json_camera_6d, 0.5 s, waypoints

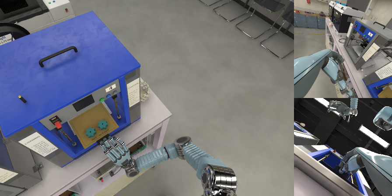R -181 190 817, -63 -78 5, 16 -19 -97, 0, tips 17 84 125, 24 101 128, 7 99 127, -11 99 122, -28 98 106. L -232 361 449, -3 -37 93, 88 -45 -15, 108, tips 16 -23 126, 25 -155 127, 7 -155 127, -11 -156 122, -28 -156 103. Camera 840, 2 -51 -86
{"right": {"position": [-0.181, 0.190, 0.817], "rotation": [-0.764, 0.597, -0.244, 0.158, -0.194, -0.968], "gripper": 0.000, "thumb": [0.017, 0.084, 0.125], "index": [0.024, 0.101, 0.128], "middle": [0.007, 0.099, 0.127], "ring": [-0.011, 0.099, 0.122], "little": [-0.028, 0.098, 0.106]}, "left": {"position": [-0.232, 0.361, 0.449], "rotation": [-0.472, -0.813, -0.341, 0.881, -0.449, -0.147], "gripper": 0.108, "thumb": [0.016, -0.023, 0.126], "index": [0.025, -0.155, 0.127], "middle": [0.007, -0.155, 0.127], "ring": [-0.011, -0.156, 0.122], "little": [-0.028, -0.156, 0.103]}}

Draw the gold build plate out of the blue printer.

{"right": {"position": [-0.199, 0.169, 0.829], "rotation": [-0.761, 0.578, -0.295, -0.007, -0.462, -0.887], "gripper": 0.000, "thumb": [0.018, 0.100, 0.118], "index": [0.022, 0.086, 0.123], "middle": [0.006, 0.092, 0.124], "ring": [-0.011, 0.095, 0.121], "little": [-0.028, 0.098, 0.106]}, "left": {"position": [-0.231, 0.362, 0.449], "rotation": [-0.471, -0.813, -0.341, 0.881, -0.449, -0.147], "gripper": 0.108, "thumb": [0.016, -0.023, 0.126], "index": [0.025, -0.155, 0.127], "middle": [0.007, -0.155, 0.127], "ring": [-0.011, -0.156, 0.122], "little": [-0.028, -0.156, 0.103]}}
